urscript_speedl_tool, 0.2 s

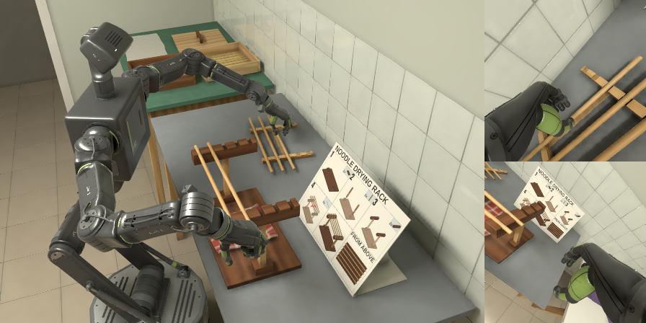R -28 834 773, -1 100 -1, 90 1 44, 50, tips 15 14 124, 23 79 125, 6 79 125, -10 40 66, -21 39 59. L 129 1099 1729, 0 100 -1, -100 0 -2, 22, tips 15 -28 124, 21 -65 125, 4 -65 125, -13 -66 122, -28 -68 109. Base. Camera 1166, -2 59 81, 100 3 0

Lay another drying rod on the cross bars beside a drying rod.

speedl(in_tool([0.001, 0.002, 0.000, 0.00, 0.00, 0.00]), a=5) # right
rq_move(121) # right
set_thumb([0.000, 0.000, 0.000]) # right
set_index([0.000, 0.000, 0.000]) # right
set_middle([0.000, 0.000, 0.000]) # right
set_ring([0.000, 0.000, 0.000]) # right
set_little([0.000, 0.000, 0.000]) # right
speedl(in_tool([-0.036, -0.015, 0.034, 0.02, 0.01, 0.00]), a=5) # left
rq_move(197) # left
set_thumb([0.000, 0.000, 0.000]) # left
set_index([0.000, 0.000, 0.000]) # left
set_middle([0.000, 0.000, 0.000]) # left
set_ring([0.000, 0.000, 0.000]) # left
set_little([0.000, 0.000, 0.000]) # left
set_base([0.000, 0.000, 0.00])
